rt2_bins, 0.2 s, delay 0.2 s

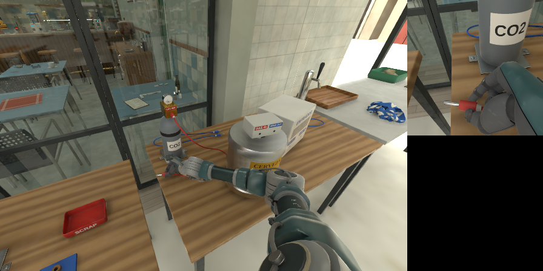R 647 -333 32, 42 48 -77, 76 -65 1, 2, tips 14 34 124, 17 59 125, 7 44 67, -10 40 60, -21 40 54. Base. Head -44 36. Camera 116 -66 666, 58 -56 -59, -70 -72 0

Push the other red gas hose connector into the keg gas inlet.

0 126 125 136 128 128 128 255 128 128 128 128 128 128 128 128 127 128 129 127 128 128 127 128 128 128 128 128
